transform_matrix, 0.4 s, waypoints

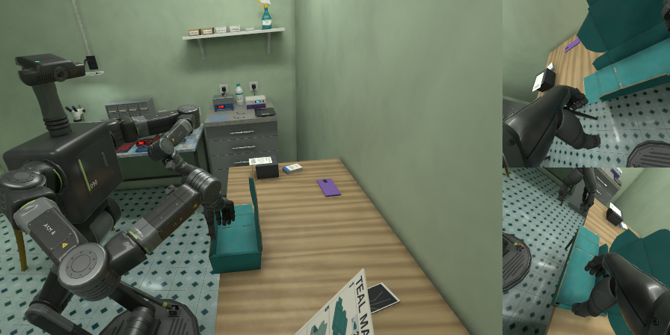R 469 -99 988, -1 -10 -99, 9 99 -10, 71, tips 15 4 125, 21 90 125, 4 89 126, -12 89 122, -27 90 109. L 340 140 974, -6 -3 -100, -91 -42 7, 70, tips 15 -5 125, 21 -89 125, 4 -89 125, -13 -90 122, -27 -90 109. Base. Camera 670 -816 1548, -10 89 -44, 99 7 -8
right matrix: -0.996 0.094 -0.007 0.469 0.095 0.990 -0.101 -0.099 -0.003 -0.101 -0.995 0.988; gripper: 0.071; thumb: 0.015 0.004 0.125; index: 0.021 0.090 0.125; middle: 0.004 0.089 0.126; ring: -0.012 0.089 0.122; little: -0.027 0.090 0.109
left matrix: 0.417 -0.907 -0.061 0.340 -0.909 -0.415 -0.034 0.140 0.005 0.070 -0.998 0.974; gripper: 0.070; thumb: 0.015 -0.005 0.125; index: 0.021 -0.089 0.125; middle: 0.004 -0.089 0.125; ring: -0.013 -0.090 0.122; little: -0.027 -0.090 0.109
base: 0.000 0.000 0.000

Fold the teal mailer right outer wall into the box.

right matrix: -0.995 0.095 -0.009 0.472 0.095 0.991 -0.098 -0.102 0.000 -0.098 -0.995 0.987; index: 0.020 0.090 0.125; middle: 0.004 0.090 0.125; ring: -0.012 0.090 0.122; little: -0.027 0.092 0.108
left matrix: 0.417 -0.907 -0.064 0.343 -0.909 -0.415 -0.031 0.137 0.001 0.071 -0.997 0.973; ring: -0.013 -0.089 0.122; little: -0.027 -0.092 0.109
